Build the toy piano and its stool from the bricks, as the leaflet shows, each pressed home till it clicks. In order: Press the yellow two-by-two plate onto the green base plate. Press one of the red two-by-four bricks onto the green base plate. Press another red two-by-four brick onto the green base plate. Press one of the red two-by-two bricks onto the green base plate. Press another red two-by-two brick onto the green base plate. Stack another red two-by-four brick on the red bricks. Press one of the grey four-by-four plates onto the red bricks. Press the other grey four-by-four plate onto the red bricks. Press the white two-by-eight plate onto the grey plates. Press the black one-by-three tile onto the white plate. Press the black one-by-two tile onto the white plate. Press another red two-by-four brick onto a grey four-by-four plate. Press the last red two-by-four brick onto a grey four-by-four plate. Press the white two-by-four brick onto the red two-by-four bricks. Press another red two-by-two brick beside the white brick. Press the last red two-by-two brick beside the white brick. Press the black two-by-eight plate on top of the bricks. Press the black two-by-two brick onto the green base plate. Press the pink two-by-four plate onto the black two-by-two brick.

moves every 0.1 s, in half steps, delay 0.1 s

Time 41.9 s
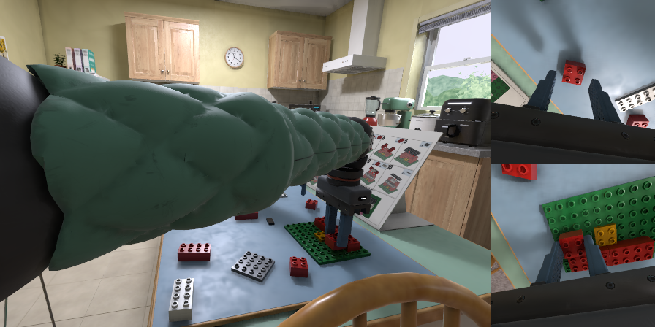C513 R549569366500600500471500596030e463507272 L554566427500600500413500549047e453530501

R501506502500498500500 L497506499
R505512502 L497518499
R507510501 L497524499
L499522498
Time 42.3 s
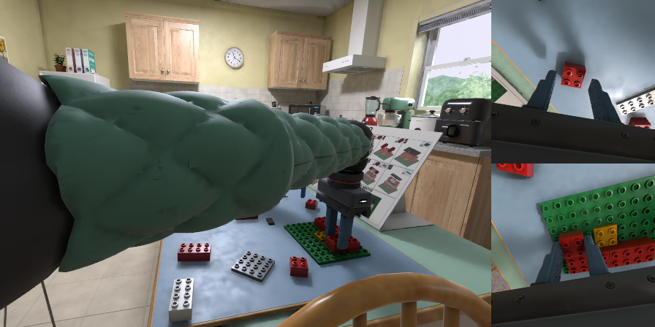C513 R550570366500600500470500596030e463507273 L554569427500600500413500549047e452531501

R498500501 L498516496
R496498500 L498508496500500500460
R495498498 L497500499500500500460
R496500495 L497496499500500500460
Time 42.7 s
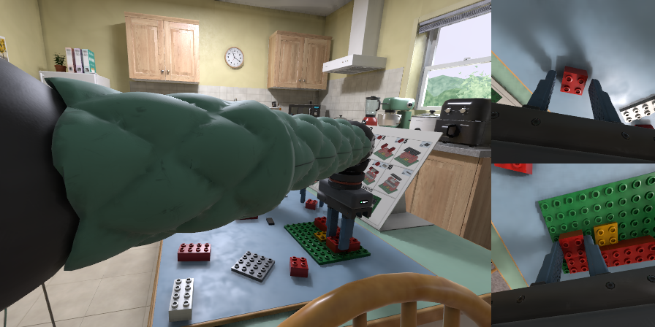C513 R550571366500600500471500596030e463508274 L554573426500600500413500549047e452533501

R496508495 L497496499500500500461
R496514497
R497518499
hold
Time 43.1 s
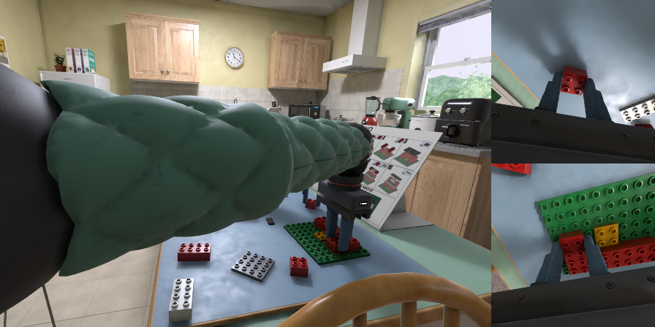C513 R550571366500600500471500596030e463508273 L554573427500600500413500549030e452533501

R497508499
R497500499
hold
hold
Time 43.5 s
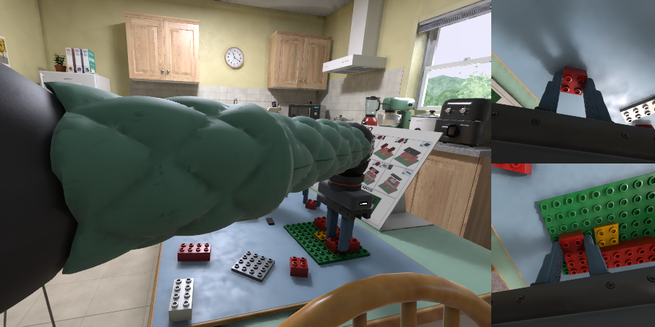C513 R550571366500600500471500596030e463508274 L554573427500600500413500549030e452533501

hold
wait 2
L497494499
hold
hold
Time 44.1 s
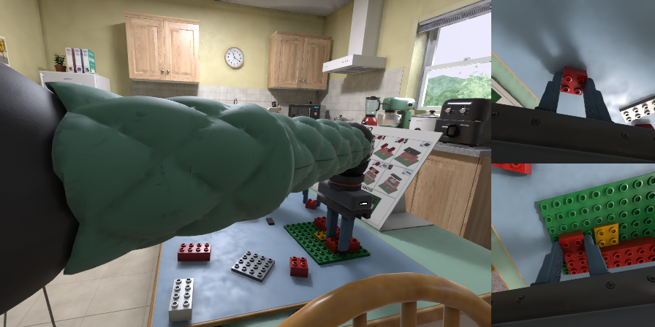C513 R550571366500600500471500596030e463508274 L554573427500600500413500549030e452533501

hold
R496500497500500500514
R496500497500500500509
hold
hold
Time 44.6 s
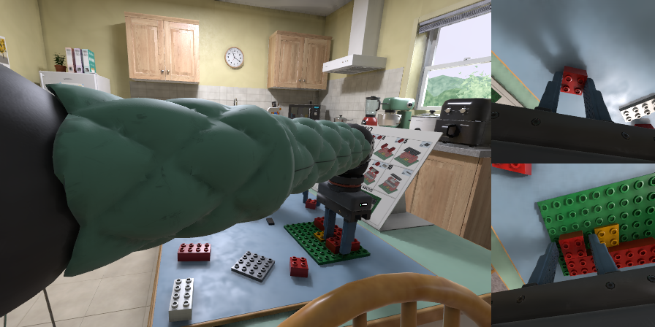C513 R550572366500600500471500596044e463508274 L554573427500600500413500549030e452533501

R497494499
hold
R497488499 L496488495
R495472498 L496474491
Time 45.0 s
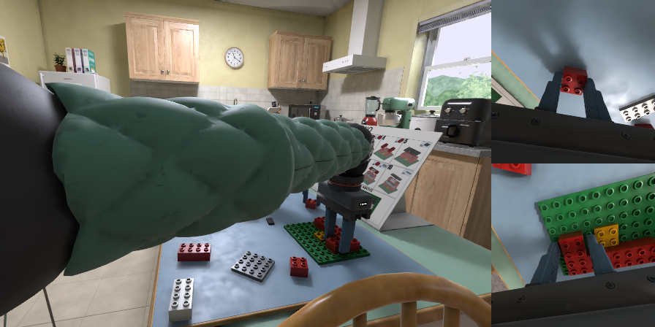C513 R550572366500600500471500596039e463508273 L554573427500600500413500549030e452533501

R475454494 L493462481500504500500e513488485
R445442491500502500500 L488458466500512500500
R414450488500506500500 L484458454500522500500
R395468489500508500500 L483466446500530500500
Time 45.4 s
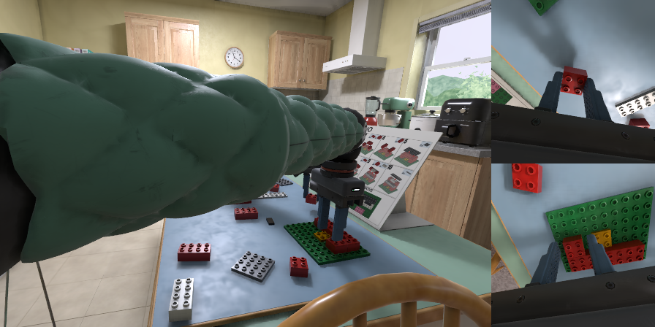C513 R543563366500600500472500596039e462504269 L552566422500600500416500554030e453530500

R389488487501510502508e485496445 L485474445500534500500
R387494486501510502500e483494446 L484480443500536500500
R382498486501510502500e483502446 L481480443500536500500
R382500486501510502500e484508452 L481482443500534500500
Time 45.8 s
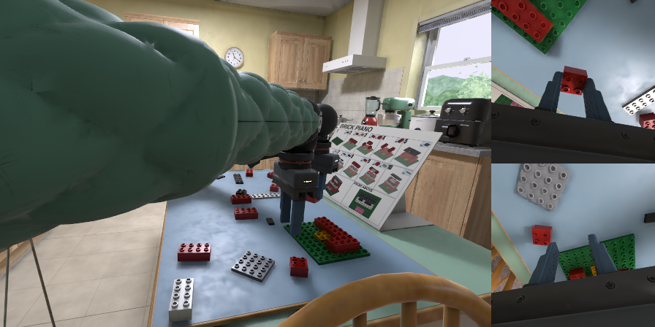C513 R521560363500600500478500598047e457500255 L549561411500600500431500573030e457528496

R382500486501510502500 L481484443500534500500
R382500486500510500500 L480492441500534500500
R383498488500512500500 L482494440500536500500
R385502487499512503500 L483504442500536500500
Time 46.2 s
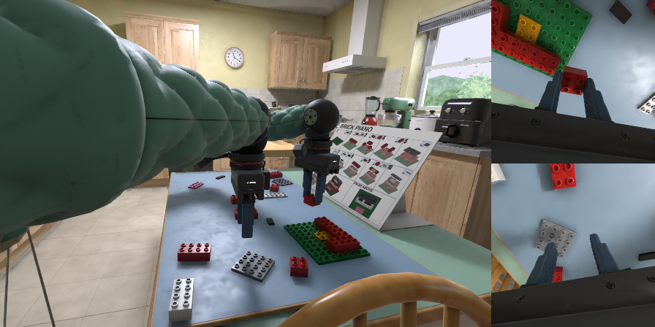C513 R497561361501600500485500599047e453499244 L545559399500600500451500587030e460528491

R397508490499510503500 L485518450500530500500e516508470
R413514491501508502500 L487534460500524500500
R439518494501506502500 L492536475499516498500
R464520495 L496534487
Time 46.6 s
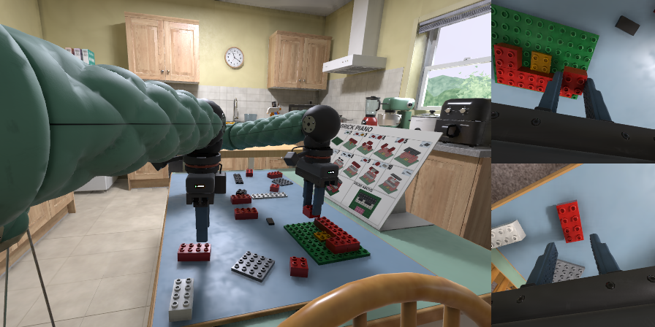C513 R478563359501600500492500600047e450500237 L542564390500600500470500595030e463529486

R483516497500502500500 L497520495
Re502506504 L496506497
hold
hold
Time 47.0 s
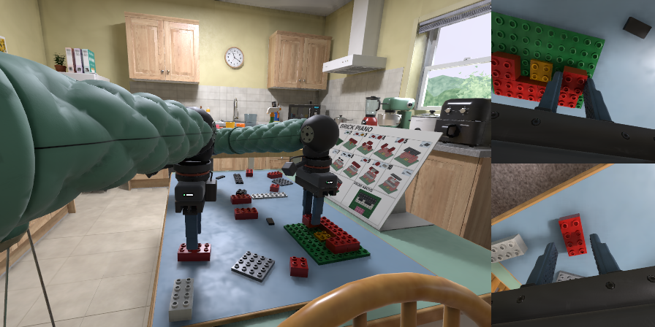C513 R475566359500600500493500600047e449501236 L542568389500600500472500596030e463531486

hold
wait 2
R500498500 L499498498
hold
hold
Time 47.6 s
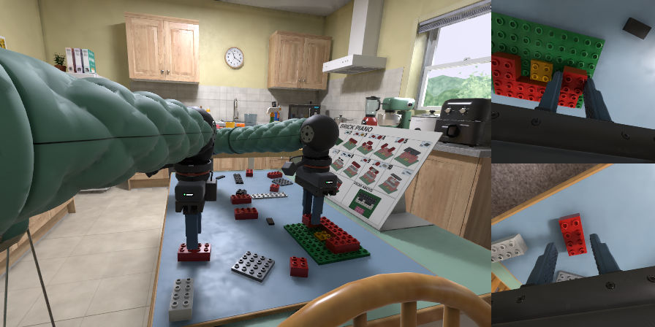C513 R475566359500600500493500600047e449501236 L542568389500600500472500596030e463531486

hold
R497508499 L503506501
R496520500 L505514502
R496528500 L506512499
R497526499 L505502497
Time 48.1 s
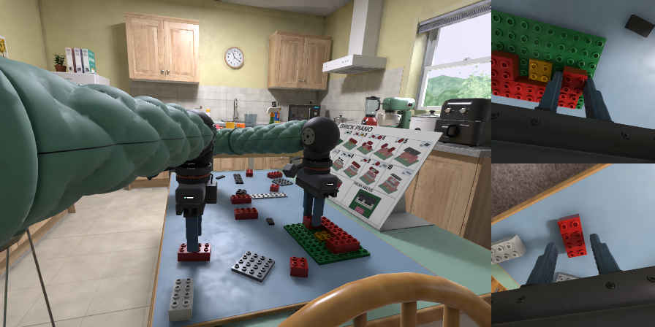C513 R475568359500600500493500600047e449502236 L543570389500600500472500596030e463532486

R499518498 L500498500
R499508498500500500460 L495498503
R497502499500500500460 L496498500
R497498499500500500460 L496500495
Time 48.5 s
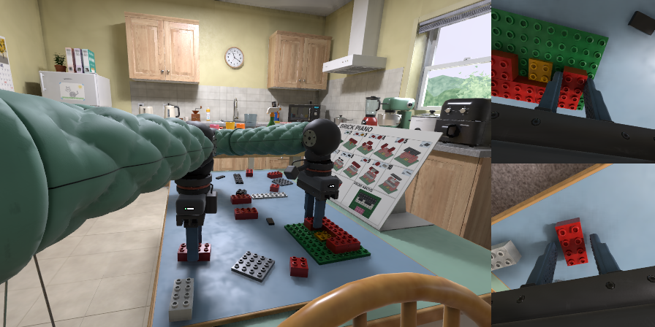C513 R475573359500600500493500600046e450505237 L544571389500600500472501596030e463532486

R496498497500500500490 L497506495
R498498496500500500490 L498514496
R499498498500500500490 L498518496
hold
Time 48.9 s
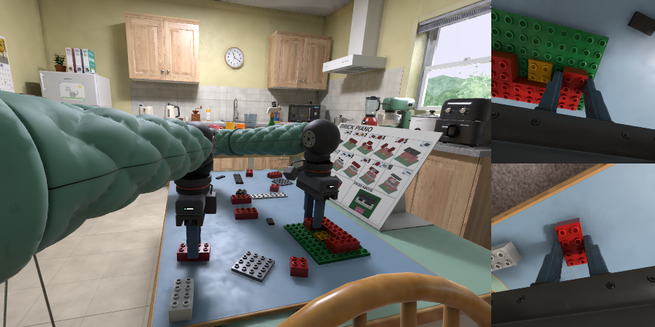C513 R475573359500600500493500600030e450505236 L544571389501600500471500596030e463533486

L496506497
L496500497
L496498497
hold
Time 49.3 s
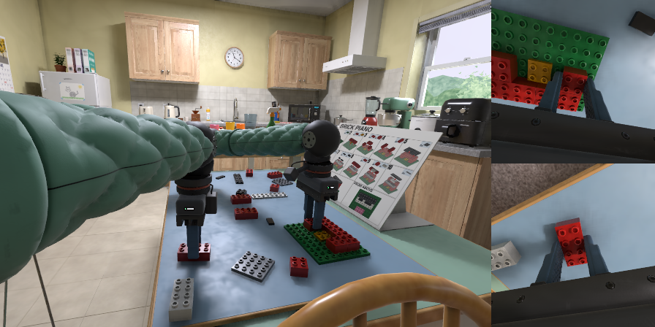C513 R475573359500600500493500600030e450505237 L544572389501600500471500596030e463533485

hold
L496498497501500502515
L498498496501500502509
hold
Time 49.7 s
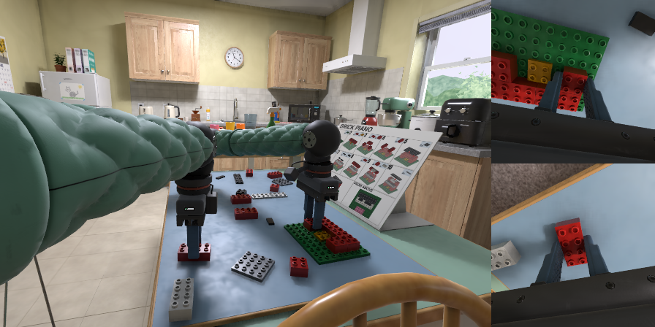C513 R475573359500600500493500600030e450505237 L543572389500600500471500596041e463533485

L497496499
R497488499 L496486500
R500472500 L496470502
R515456504500504500500 L494450514
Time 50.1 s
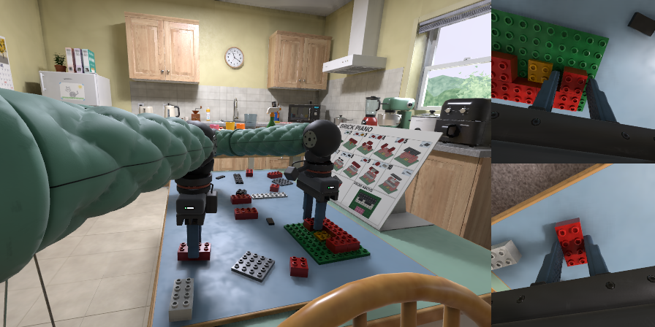C513 R475572359500600500493500600030e450504237 L543571389500600500471500596039e463533485

R536448509500512500500 L486430536500502500500
R553450514500522500500 L478432564499504498500
R566464517500532500500e514488533 L471454587500506500500e465482557
R574480520500538500500e517494539 L467478605500508500540e452492570
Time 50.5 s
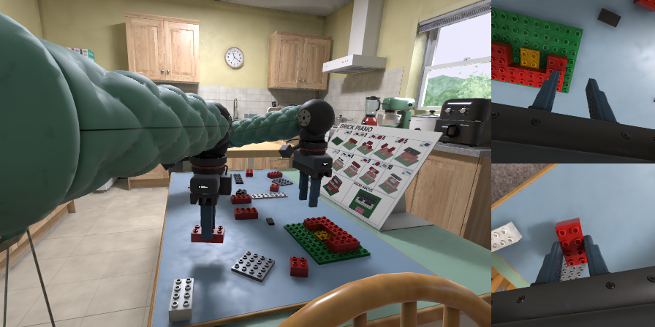C513 R483562361500600500504500600030e451500239 L541559399501600500473500596039e460528491

R578488520499540498500 L464492609500508500500e446494573
R578494520501540497500 L462500610500508500500
R578494518501540497500 L463500607501508502500
R578494518501540497500 L464500609501508502500
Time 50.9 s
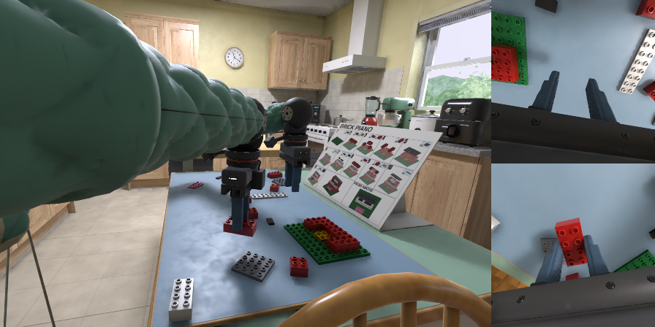C513 R500561365499600500532501595030e454498247 L534558421501600500479500598039e448526508

R578494520499538498500 L464500609500508500500
R578494520500538500500 L464500609500508500500
R576494519502540499500 L463500607500508500500
R578494518501540497500 L465500606500506500500e434488552
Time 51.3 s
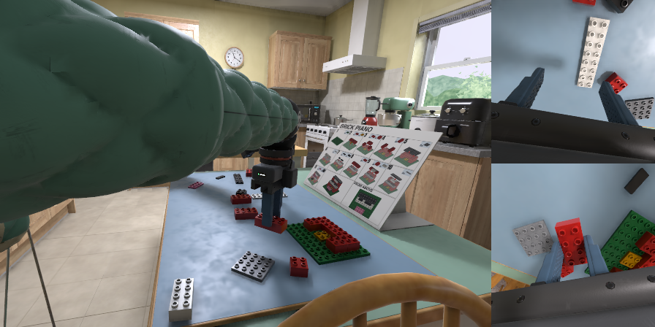C513 R516560370499600500557501582030e458498256 L527559444500600500485500599079e433525523

R578494518499538498500 L466498608500506500500
R577494521499538498500 L464498609503508501500
R577496521501540497500 L462502610503508501500
R578496520501540497500 L464500609500508500500
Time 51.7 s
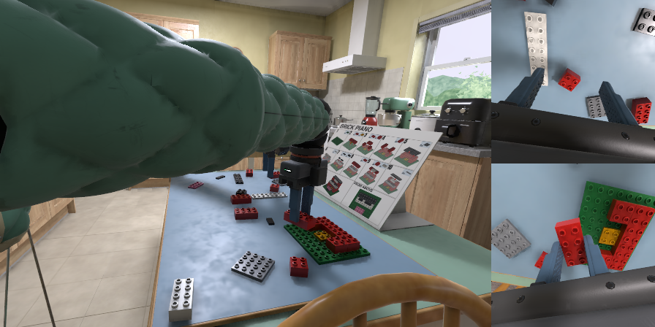C513 R533559374499600500578501563030e461499267 L521560467500600500490500599079e418522535

R578498518499540498500 L464500609500508500500
R573502518499538498500 L464500609500508500500
R568510516499536498500 L464498609500508500500
R553516512501530497500 L464500609500506500500
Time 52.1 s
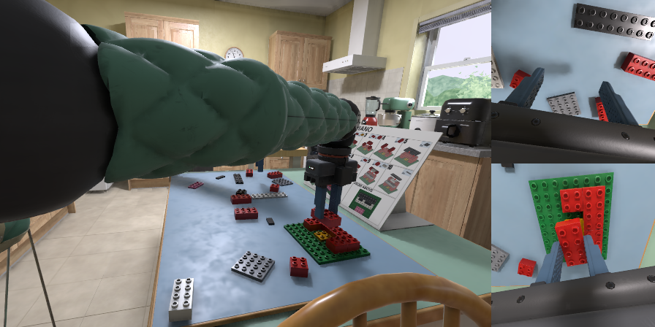C513 R549560378499600500592501539030e464500281 L514560490500600500496500600079e402520543

R530518508501516497500 L464502604500506500500
R513514500501506497500 L468506594500508500500
R502504499 L474512575502508499500
L481518553502506499500
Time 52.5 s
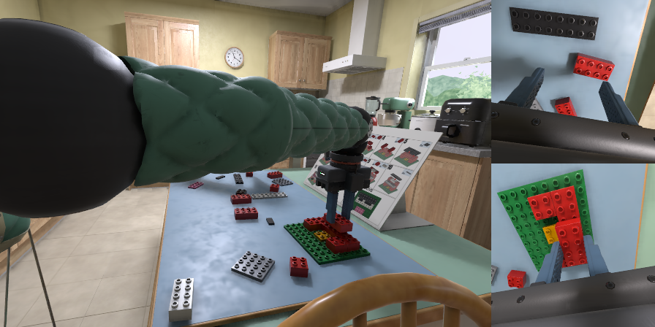C513 R555564379500600500596500529030e465503288 L508562510500600499501501600079e388517549

L488520530
L494514514
L497506504
hold
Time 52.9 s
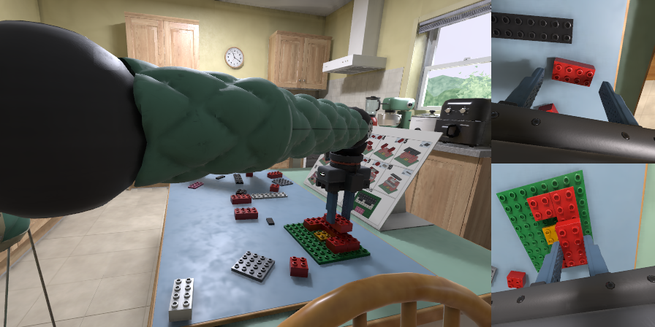C513 R555564379500600500596500529030e465503288 L506566517500600500503500600079e383516550

hold
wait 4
R496496497
hold
hold
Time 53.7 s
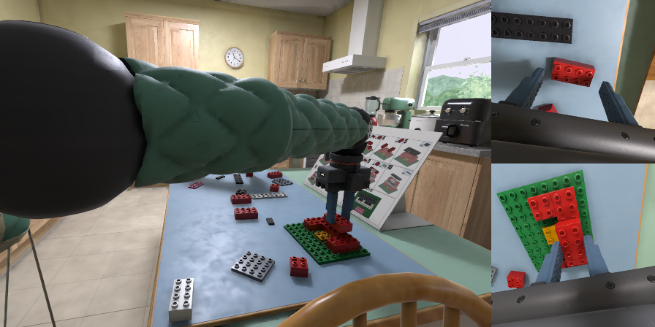C513 R555564379500600500596500529030e465503288 L506566517500600500503500600079e383516550

hold
R495504504 L499508498
R495512509 L498520496
R497510508 L496526497
R499502503 L497522499
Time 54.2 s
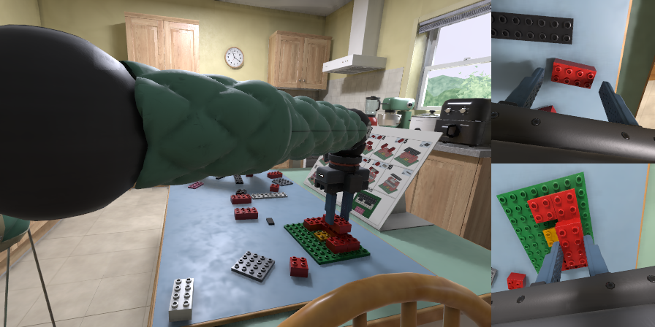C513 R555565380500600500596500529030e465504289 L506569517500600500503500600079e383517550

R495498498 L497514499500500500500
R494498496 L499508498500500500460
R497498495 L499500498500500500460
R501500497 L499496498500500500460
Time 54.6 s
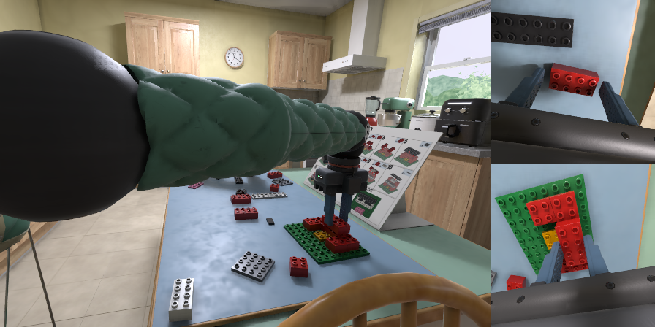C513 R554566381500600500596500529030e465504289 L506573517500600500503500600071e383517550

R501510497 L497496499500500500490
R499522498 L499496498500500500490
R497526499 L499496498500500500490
hold
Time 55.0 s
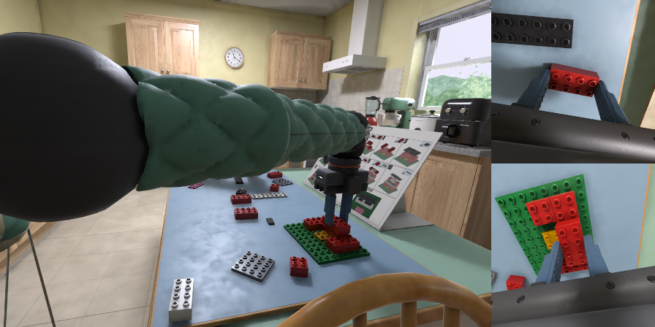C513 R555566380500600500596500529030e465504290 L506573517500600500502500600062e384517550

R497510499
R496500497
R496498497
hold
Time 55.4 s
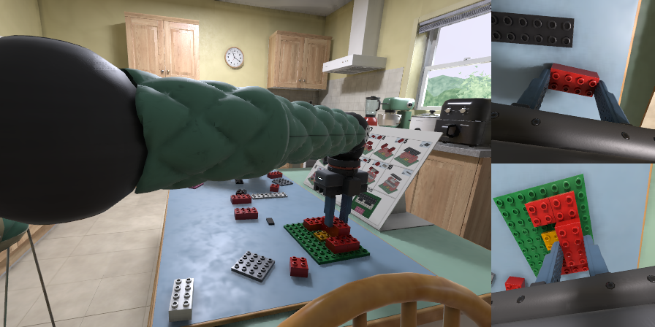C513 R555567380500600500596500529030e465505289 L506573517500600500503500600062e384517550

hold
hold
hold
L496494497
hold
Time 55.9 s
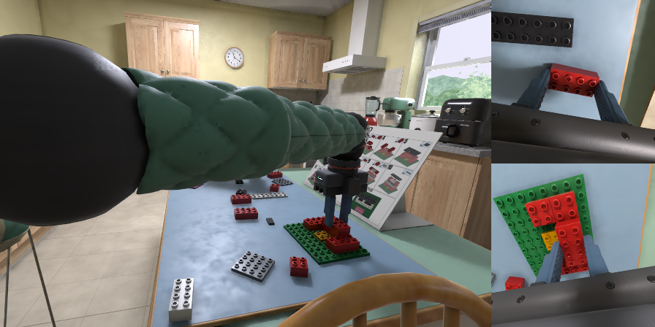C513 R555567380500600500596500529030e465504289 L506573517500600500503500600062e384517550

hold
L497496499
hold
R497498499500500500515
R497498499500500500509
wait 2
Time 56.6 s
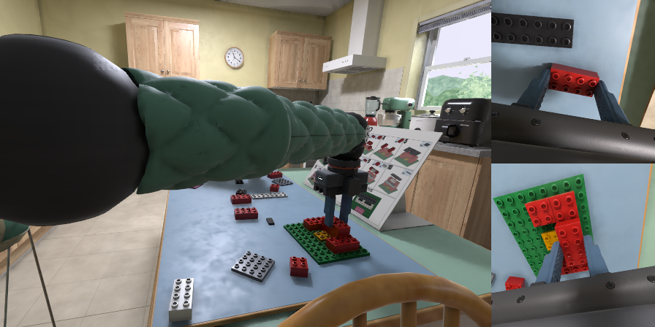C513 R555567380500600500596500529032e465504289 L506573517500600500503500600062e383517550

R496492497
R495478498
R487462502e502484521
R465452515
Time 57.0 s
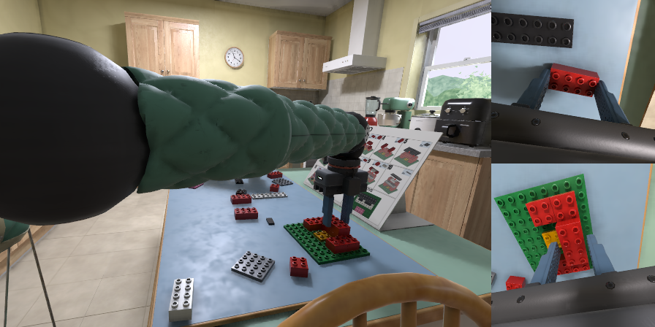C513 R554566380500600500596500529039e465504289 L506573517500600500503500600062e383517550

R440450527500502500500
R415466537500506500500
R408486540500508500540
R405500542501506502500
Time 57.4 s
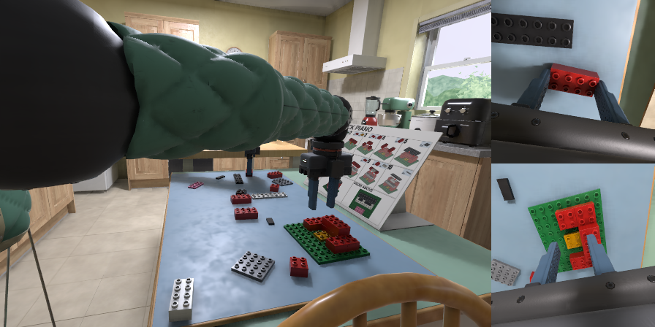C513 R544557386501600500596499527039e464497286 L506573517500600500503500600062e383517550

R403506543501506502500
R403508543501508502500
R406508544500508500500
R406510544500506500500
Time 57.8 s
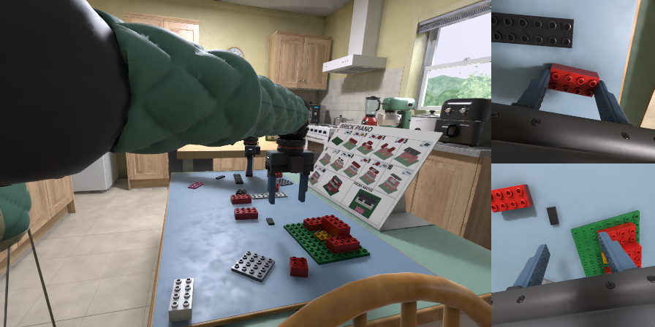C513 R525559395500600500597500522079e464496283 L506573517500600500503500600062e383517550

R406512541501506502500
R419516535501506502500
R435522527501506502500
R460524517500504500500
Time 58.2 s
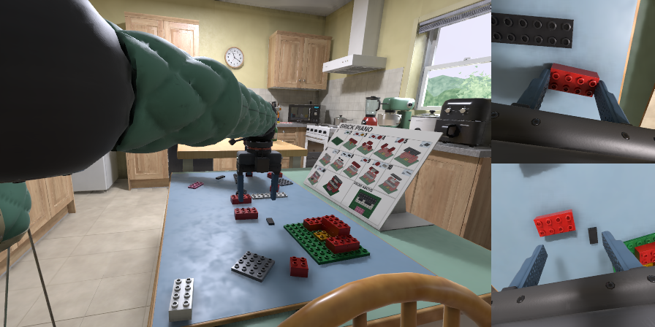C513 R507562404500600500598500518079e464497284 L506573517500600500503500600062e383517550

R479520508
R492510502
R495502498
hold
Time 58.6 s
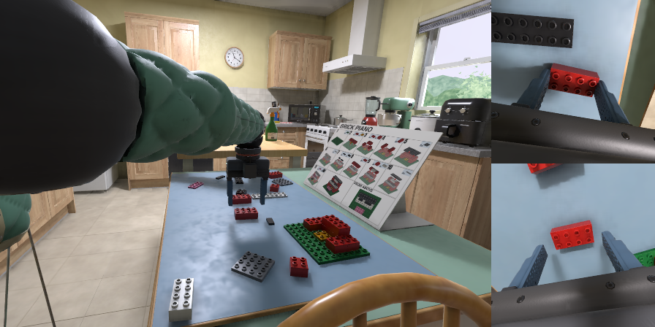C513 R501566407500600500599500516079e464499285 L506573517500600500503500600062e384517550

hold
R499508498
R497520499
R497526499
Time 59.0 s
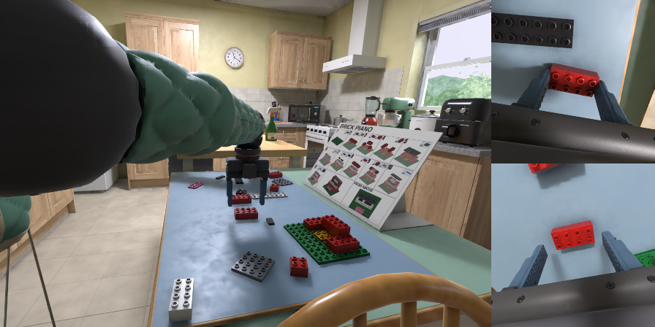C513 R501567407500600500599500516079e464499285 L506573517500600500503500600062e384517550

R497524499
R499516498
R497508499500500500500
hold
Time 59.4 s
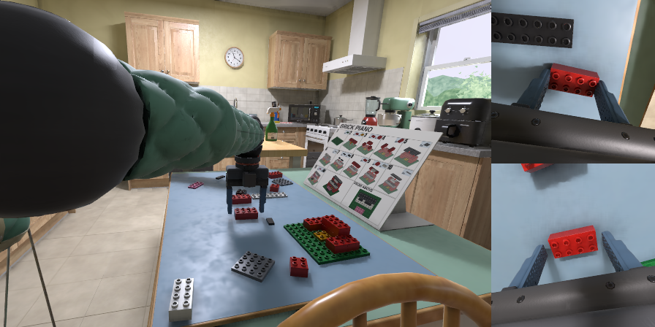C513 R501572407500600500599500516079e465502286 L506573517500600500503500600062e384517550

R497498499500500500460
R499496498500500500460
R499496498500500500460
hold
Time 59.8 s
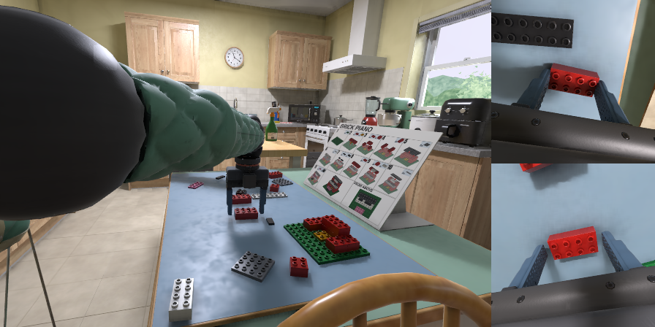C513 R501573407500600500599500516069e465502286 L506573517500600500503500600062e383517550

R497498499500500500460
R497498499500500500490
R497494499500500500490 L496492497
R497480495500500500490 L498478496
R497462488 L501462488
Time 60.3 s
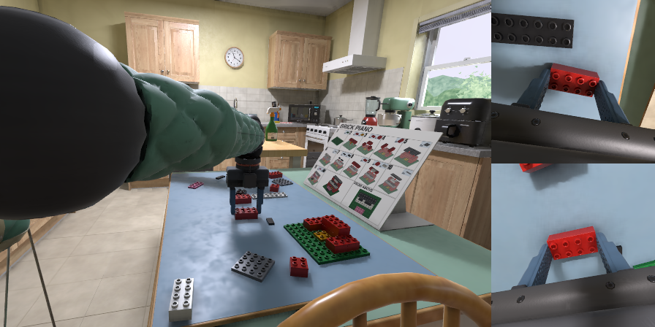C513 R501572407500600500599500516062e465502286 L506572516500600500503500600062e383517550

R495448462e495474476 L508448467500492500500
R493444435500498500500 L515446444500484500500e545506487
R491458413500494500500 L522456427500474500500e557508481
R490474401500492500500 L528470415500466500500e565514478
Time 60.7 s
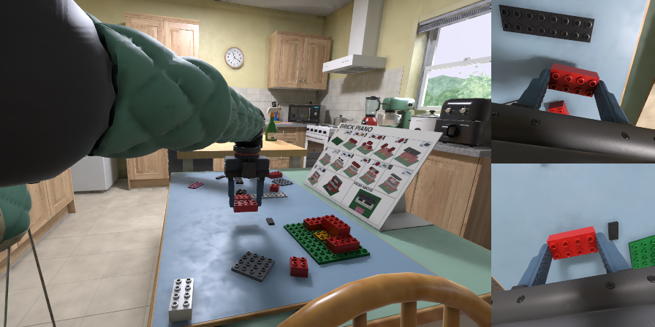C513 R500563398500600500599500517062e463496279 L508563509500600500495500600062e387517549

R489490394500494500500 L530488410500462500500e572514474
R491494393501494502500 L528494411500460500500e573516471
R489494394498494501500 L528492411500460500500e571520468
R490492401498494501500 L527494414500462500500e572522465
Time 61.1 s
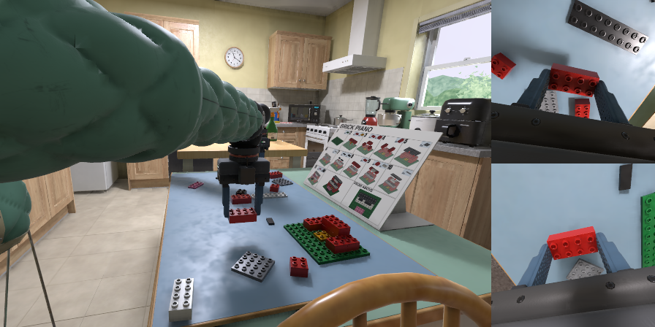C513 R498561377500600500598500522062e458495259 L514561491500600500468500595062e399519545

R489492410500492500500 L528498411500460500500e572516465
R492500424501492502500 L528498411500460500500e573518462
R494496445500494500500 L530492410500462500500
R496492464 L530492410500462500500
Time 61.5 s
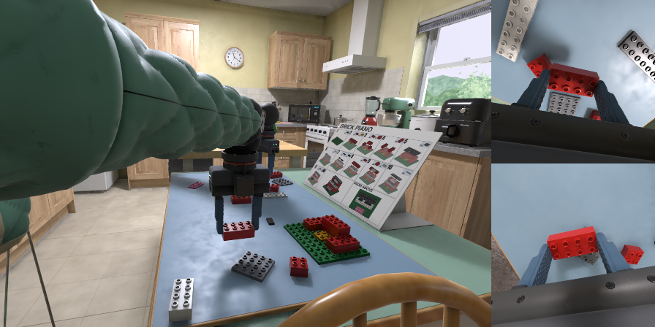C513 R497561359500600500596500527062e452496243 L520560473500600500443500582062e411522539

R494500483500498500500 L528496411500462500500
L529494408499460498500
L528494411499460498500
L527494414500462500500
